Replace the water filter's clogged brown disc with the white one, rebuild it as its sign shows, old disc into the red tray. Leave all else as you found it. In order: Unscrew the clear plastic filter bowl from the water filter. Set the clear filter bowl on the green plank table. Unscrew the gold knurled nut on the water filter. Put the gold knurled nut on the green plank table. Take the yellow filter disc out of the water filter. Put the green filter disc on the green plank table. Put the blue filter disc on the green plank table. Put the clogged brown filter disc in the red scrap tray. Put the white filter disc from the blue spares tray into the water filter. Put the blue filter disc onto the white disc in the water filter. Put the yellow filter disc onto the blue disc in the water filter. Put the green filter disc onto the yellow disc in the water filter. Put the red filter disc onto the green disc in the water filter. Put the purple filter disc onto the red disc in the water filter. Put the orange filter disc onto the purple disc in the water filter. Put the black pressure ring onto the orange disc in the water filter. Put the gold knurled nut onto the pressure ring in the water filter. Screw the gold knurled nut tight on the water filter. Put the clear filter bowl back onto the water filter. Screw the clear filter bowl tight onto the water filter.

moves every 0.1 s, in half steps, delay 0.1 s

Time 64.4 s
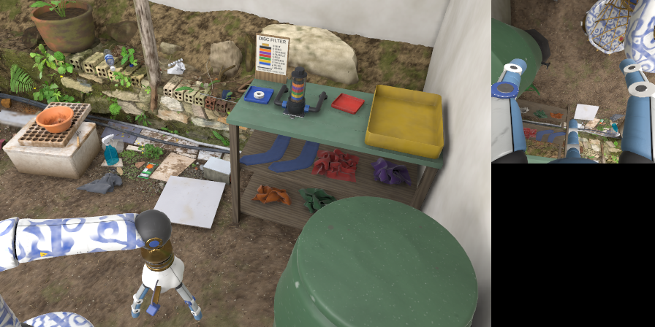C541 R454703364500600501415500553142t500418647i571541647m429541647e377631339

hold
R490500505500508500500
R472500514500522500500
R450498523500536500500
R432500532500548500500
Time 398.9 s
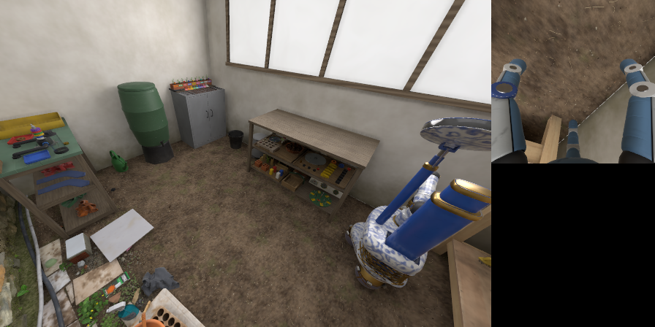C537 R894831498496600500568503574142t500418646i571541646m429541647e865693493

R471512518497532514500e478524527
R471512518497532512500
R473512518497532512500
R473512518497532512500
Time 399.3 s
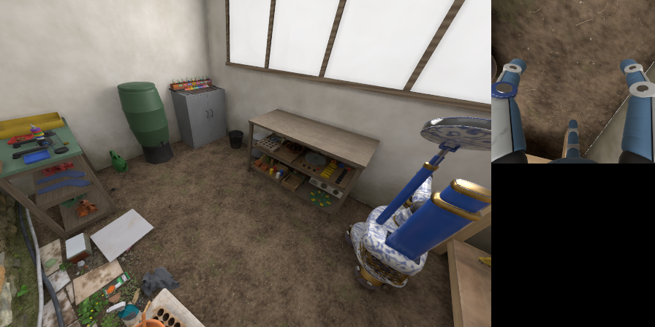C537 R888834502486599499583512555142t500418646i571541646m429541647e861698498

R475510516497532512500
R473510516497534514500
R473512518499532512500
R473512518499532512500
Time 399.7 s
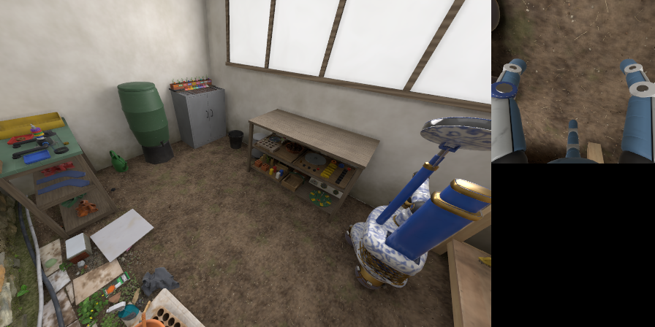C537 R882836506477597502592521532142t500418646i571541646m429541647e861702500

R471512516497532514500
R473512518497532512500
R473510518499532512500
R471510516499532514500
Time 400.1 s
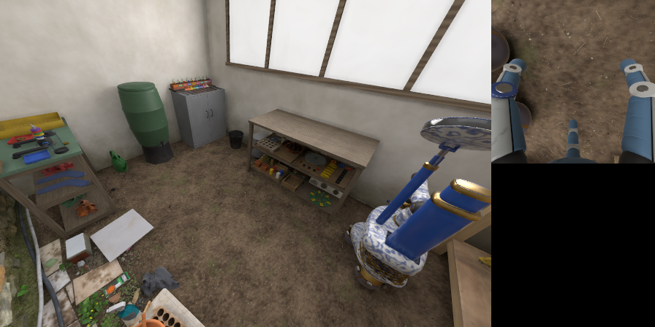C537 R875839510469595506595531508142t500418646i571541646m429541647e861706500

R471512516497534512500
R473512516497534512500
R473510516499532512500
R473512516499532512500e504516500
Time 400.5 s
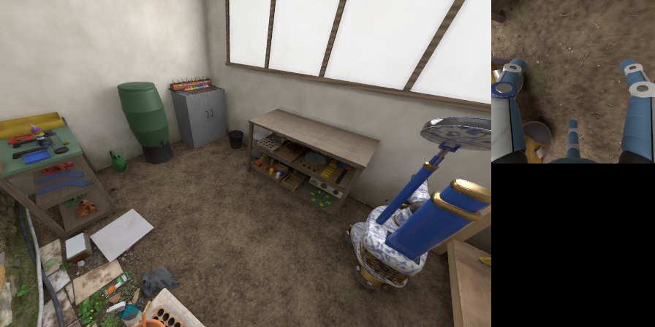C537 R869841514462592513590539484142t500418646i571541646m429541647e863708499

R473512518499532512500
R471510518499532514500
R469510516499530514500
R461508518505522520500
